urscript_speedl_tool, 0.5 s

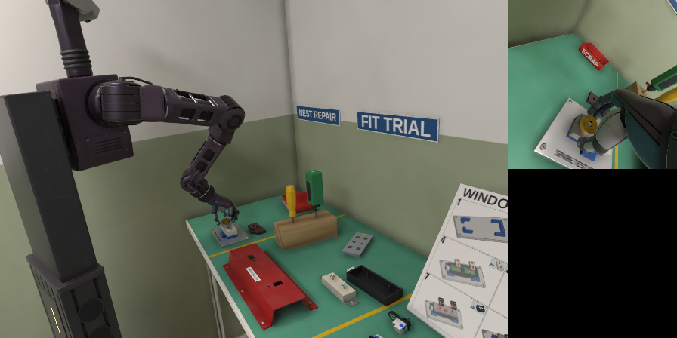R -158 498 1097, -1 100 0, 96 1 27, 39, tips 12 14 105, 19 65 106, 5 65 105, -8 34 55, -18 33 50. Base. Camera 549, -3 28 96, 99 11 0

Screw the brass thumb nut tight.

speedl(in_tool([-0.001, -0.002, -0.002, 0.00, 0.00, -0.01]), a=5)
rq_move(208)
set_thumb([0.000, 0.025, 0.000])
set_index([-0.001, -0.026, 0.000])
set_middle([0.002, -0.026, 0.000])
set_ring([0.000, 0.000, 0.000])
set_little([0.000, 0.000, 0.000])
set_base([0.000, 0.000, 0.000])
